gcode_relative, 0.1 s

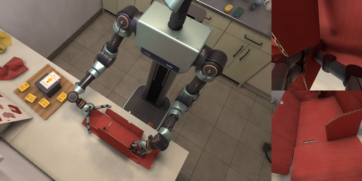R 483 -150 47, 1 89 -46, 99 -6 -10, 126, tips 0 -102 125, 12 102 129, -12 102 129. L 522 120 33, 33 -44 -83, 16 90 -41, 0, tips 0 5 143, 12 -9 147, -12 -9 147. Base. Camera 715 147 1244, -40 -17 -90, -53 84 8

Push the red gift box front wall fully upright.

T1 G91 G1 X-0.2 Y12.9 Z-0.3
T2 G91 G1 X0.0 Y0.0 Z0.0 A0.0 B0.0 C0.0 S0.4
